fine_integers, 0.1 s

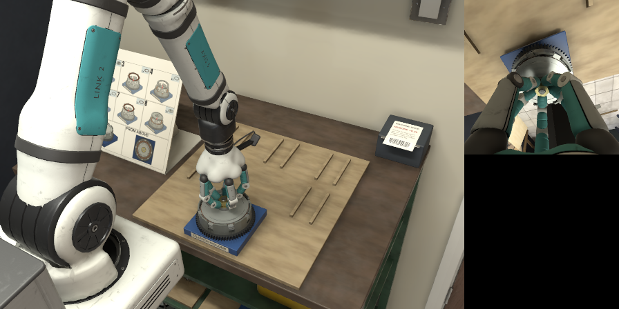R 443 1 98, 0 0 -100, -96 -28 0, 21, tips 0 -17 146, 16 -9 146, 16 11 146, -10 16 146, -17 -6 145. Base. Camera -191 -444 845, 65 43 -63, 51 -86 -5
44258,99,9788,-25098,18867,19,2104,0,-1747,14568,1582,-891,14566,1595,1113,14583,-1001,1574,14571,-1675,-577,14540,0,0,0

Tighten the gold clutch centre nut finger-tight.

44207,61,9625,-25007,18960,-6,2215,0,-1776,14473,1682,-891,14566,1526,1263,14568,-1101,1674,14571,-1775,-678,14540,0,-4,0
